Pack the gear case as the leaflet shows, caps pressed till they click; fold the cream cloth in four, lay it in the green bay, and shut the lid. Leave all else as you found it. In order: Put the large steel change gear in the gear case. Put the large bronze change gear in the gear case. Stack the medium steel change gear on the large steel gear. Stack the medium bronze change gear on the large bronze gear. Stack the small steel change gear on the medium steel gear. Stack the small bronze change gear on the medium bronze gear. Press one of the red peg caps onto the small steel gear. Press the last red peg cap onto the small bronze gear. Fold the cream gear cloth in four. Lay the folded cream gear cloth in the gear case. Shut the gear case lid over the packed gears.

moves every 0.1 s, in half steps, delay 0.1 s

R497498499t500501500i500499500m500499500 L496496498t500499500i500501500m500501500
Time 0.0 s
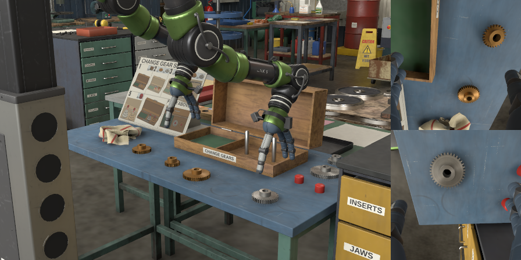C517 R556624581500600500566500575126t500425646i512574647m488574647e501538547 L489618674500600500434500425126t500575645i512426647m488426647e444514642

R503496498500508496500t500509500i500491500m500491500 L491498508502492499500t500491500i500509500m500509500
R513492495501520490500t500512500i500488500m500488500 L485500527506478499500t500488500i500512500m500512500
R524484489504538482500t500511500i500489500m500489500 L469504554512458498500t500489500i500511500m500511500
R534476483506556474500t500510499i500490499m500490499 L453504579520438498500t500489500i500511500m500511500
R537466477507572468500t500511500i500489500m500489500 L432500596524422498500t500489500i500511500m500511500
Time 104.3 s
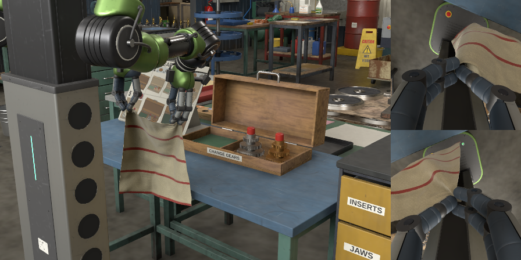C517 R488602587487599496551503414000t500493646i512506648m488500645e460531502 L449602626496599487587497451000t500508646i512496648m488496647e365531596

R514636512504502487500 L510636513513500496500
R525626523504502487500 L522626526513500496500
R543604544503500489500 L543604544511500497500
R559580560503500492500 L560580562509500497500
R573558575502500493500 L573558575507498499500
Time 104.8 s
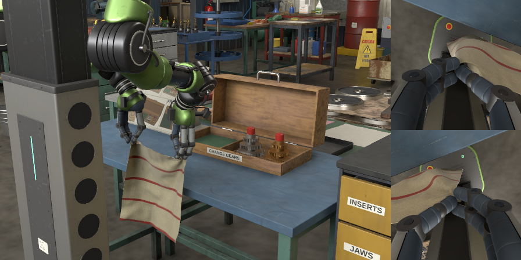C517 R493625593494600498551501414000t500493646i512506648m488500645e466537510 L454625631498600494587499450000t500508646i512496648m488496647e372537602

R579546582502500493500 L579546582506500497500
R582540585 L581540583506500497500
R582538585503500494500 L582536585506500497500
R584532583503500494500 L582532585507500499500
R582526582 L582526585
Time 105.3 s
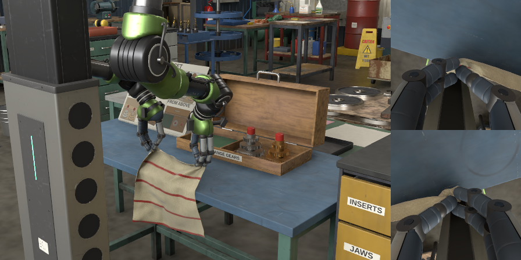C517 R507633607497600499551501414000t500493646i512506648m488500645e475544528 L468633646500600497587499451000t500508646i512496648m488496647e390544611

R581512580501500496500 L581514580
R577498579 L578498577
R573482575500500497500 L573482575501500499500
R570470572 L570470572
R567462569 L567462569
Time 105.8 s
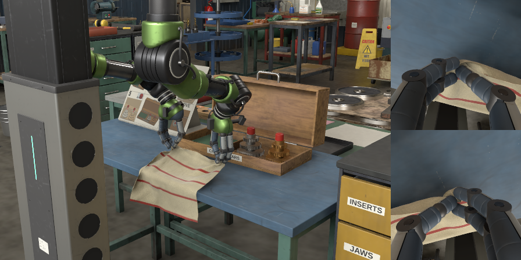C517 R523634623500600500551500414000t500493646i512506648m488500645e485547544 L483634661500600499587500450000t500508646i512496648m488496647e406547622

R564460566 L566460567
R559464560 L559464560
R547470549 L547470549
R532480533 L531480532
L515488516
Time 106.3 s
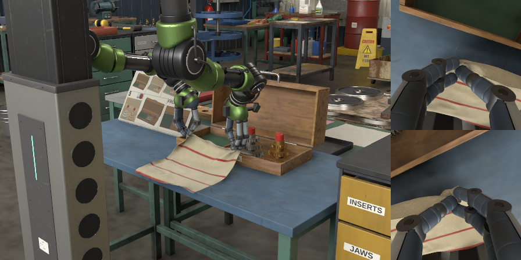C517 R535628635500600500551500414000t500493646i512506648m488500645e493547555 L495628673500600499587500450000t500508646i512496648m488496647e416547631

hold
hold
hold
hold
R487484487 L487484487
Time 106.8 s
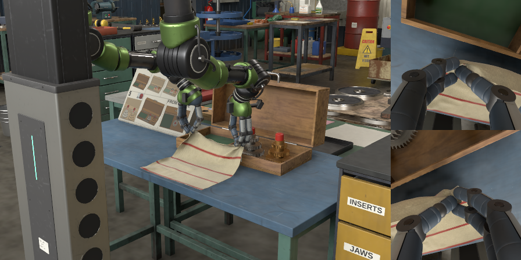C517 R536627636500600500551500414000t500493646i512506648m488500645e494547555 L496627675500600500587500450000t500508646i512496648m488496647e417547631

R475470474 L474470473
R455454454 L454454456
R443448441 L437448441500498500500
R432458430 L427458431
R426476424 L420476424
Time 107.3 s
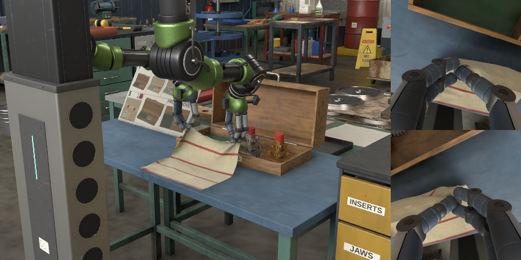C517 R530621630500600500551500414000t500493646i512506648m488500645e486547545 L490620669500600500587500451000t500508646i512496648m488496647e407547623

R425502423 L420504424
R427526425500498500500 L423526427
R432546430 L427546431
R437558435 L432558435
R447556446 L441556445
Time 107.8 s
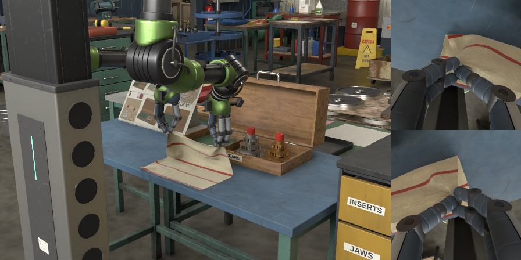C517 R516623616500600500552500414000t500493646i512506648m488500645e476545531 L475623655500600500587500451000t500508646i512496648m488496647e392545612

R458546457 L454546458
R474530473 L471528473
hold
L494506494
hold
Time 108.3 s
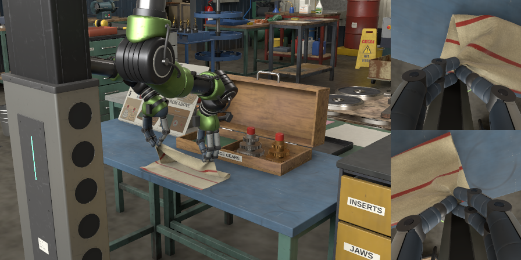C517 R509630609500600500552500414000t500493646i512506648m488500645e474544527 L468630648500600500587500451000t500508646i512496648m488496647e388544609

R499500499
hold
R496502496 L497502497
R487512487 L486512488
R476528476 L473528476
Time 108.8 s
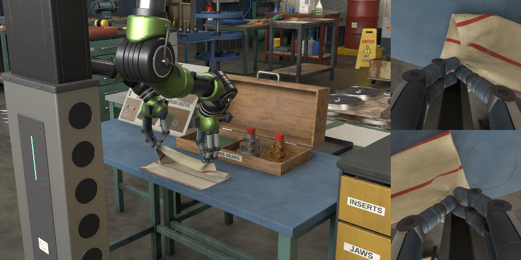C517 R509631609500600500552500414000t500493646i512506648m488500645e474544526 L468631648500600500587500451000t500508646i512496648m488496647e388543609

R468542467 L465542467
R467552466 L464552466500498500500
R472554471 L469556471
R479556478 L476556478
R486552486 L487552487
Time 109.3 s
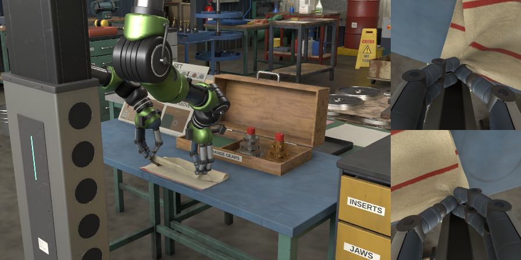C517 R503640603500600500552500414000t500493646i512506648m488500645e473543523 L462640642500600499588500452000t500508646i512496648m488496647e385543608

R493546493 L493546493
R497532497 L497532497
hold
hold
hold
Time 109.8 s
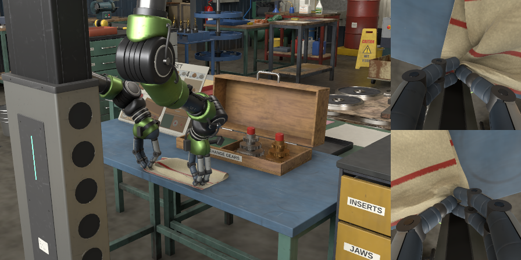C517 R503646602500600500552500414000t500493646i512506648m488500645e474543525 L461646641500600499588500452000t500508646i512496648m488496647e386543609

hold
R511480511 L511480511500516500500
R524458524 L525458526500532500500
R538432539 L540432542501552499500
R546416547 L550416554500564500500
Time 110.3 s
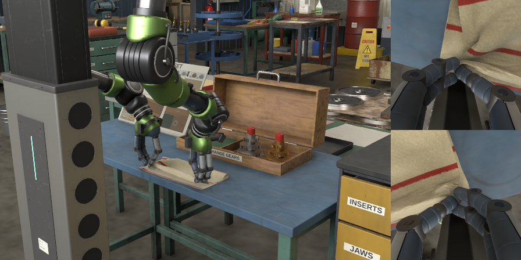C517 R505642605500600500552500414000t500493646i512506648m488500645e474544526 L464641644500600500581500441000t500508646i512496648m488496647e389544610

R554410556 L554412562501574501500
R560410562 L560410567501580501500
R566414567 L563416570500584500500
R560424564 L560424567499584501500
R536452537 L535454541499582501500
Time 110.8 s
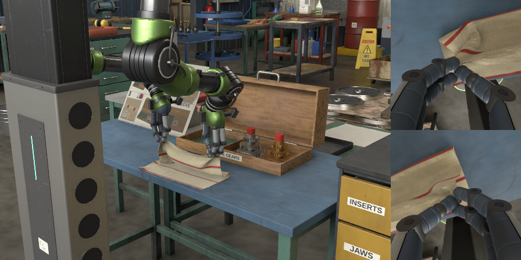C517 R517625617500600500552500414000t500493646i512506648m488500645e478546533 L475625657501600500541500409000t500508646i512496648m488496647e403547620

R503488503 L504488510500580503500
R469522468 L469522474499572501500
R447542446 L450544454500566500500
R440554438 L441554445500554500500
R443560438 L446558447500546500500
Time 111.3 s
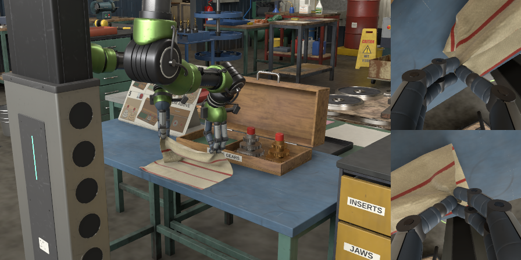C517 R513627613500600500552500414000t500493646i512506648m488500645e476545530 L472628654500600500494500400000t500508646i512496648m488496647e406547623

R448562447 L451560453500538500500
R455564454 L458560460500532500500
R462562461 L464560466500526500500
R468562467 L469560471500522500500
R476558476 L476556478500516500500
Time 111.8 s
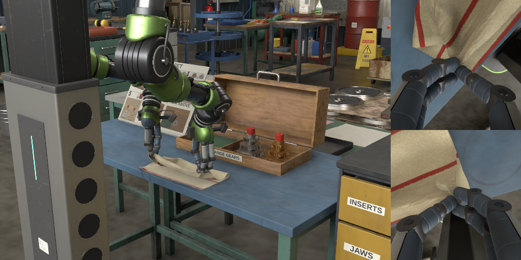C517 R504640604500600500552500414000t500493646i512506648m488500645e474543524 L464640646500600500472500404000t500508646i512496648m488496647e403547621

R485550484 L485550487
R492534491 L493534493
hold
hold
hold
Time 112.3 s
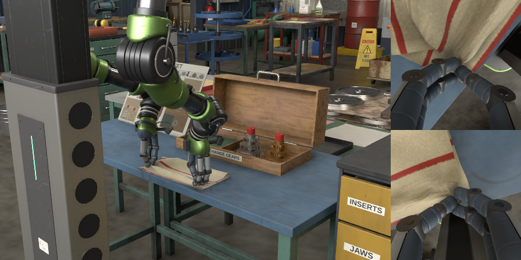C517 R502646602500600500552500414000t500493646i512506648m488500645e474543525 L462646645500600500468500405000t500508646i512496648m488496647e404547622

hold
R500500497t500512495i500488495 L497500500t500487494i500511495
R501500496t500506497i500494497m500501499 L496500501t500494496i500503497m500502498
Rt500495499i500506499m500512501 Lt500507499i500489499m500489500
R503500497t500487500i500513499m500516501 L496500501t500517499i500480499m500480500
R503500497t500485500i500515499m500517501 L496500501t500519500i500479500m500479500
R504500496t500489501i500511500 L494498503t500513500i500486500m500487500
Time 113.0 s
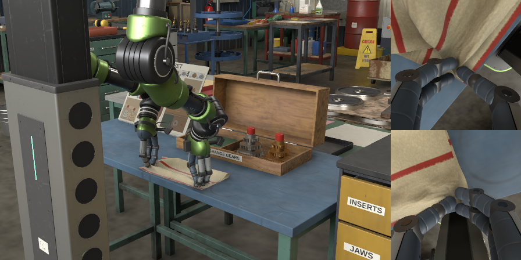C517 R503646602500600500552500414009t500486645i512512647m488512646e474543525 L462646645500600500468500405017t500518645i512485646m488484647e404547622

Rt500496500i500505500 Lt500505500
R504496493 L493496504i500498500
R512486486 L487488513
R522470476 L478474521
R527440474 L481442521500496500500
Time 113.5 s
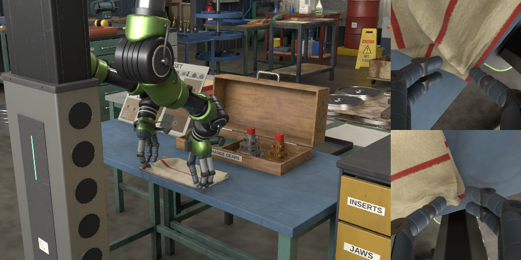C517 R504646601500600500552500414024t500479645i512520647m488520646e472543525 L460645646500600500468500405034t500526645i512475646m488475647e403547621

R536410474500504500500 L491416511500488500500
R560394467500516500500 L520418492501464501500
R591392459499530499500 L550438471501438501500
R619398451497540500500 L574462456501420501500
R637402445497546500500 L588478447500410500500
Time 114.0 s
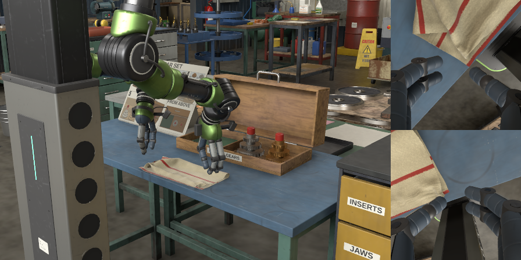C517 R515629595500600501544501410024t500479645i512520647m488520646e462541527 L463633646500600501488501401034t500526645i512475646m488475647e398546618

R645406443497548500500 L593484446500406500500
R648408443496548499500 L594488445500404500500
R646410441496548499500 L594488445500406497500
R641412444496546499500 L590488446500410497500
R619424451497540500500 L576490454500424497500
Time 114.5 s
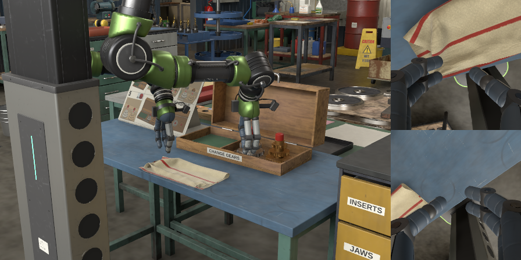C517 R543611584500600499514499401024t500479645i512520647m488520646e465544541 L480630636498600502547503412034t500526645i512475646m488475647e397546620

R591440462497532500500 L559492463500440497500
R557462475499520499500 L536494476500462497500
hold
L506498494
hold
